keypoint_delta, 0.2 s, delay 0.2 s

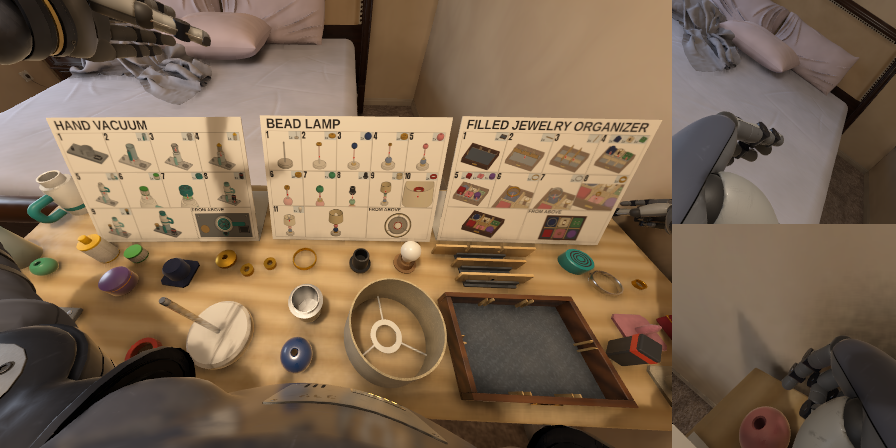R 747 443 397, -25 67 69, 94 0 34, 41, tips 15 8 125, 15 86 126, 6 43 74, -10 40 66, -21 39 60. L -205 75 390, 68 37 63, 67 3 -74, 96, tips 15 12 123, 21 -106 124, 4 -106 125, -13 -107 122, -28 -104 102. Base. Camera 508, 0 79 61, 100 0 0

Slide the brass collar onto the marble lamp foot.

R501501527491498491479498498t500500500i500500500m500500500r500500500l500500500 L500500500 B500500500
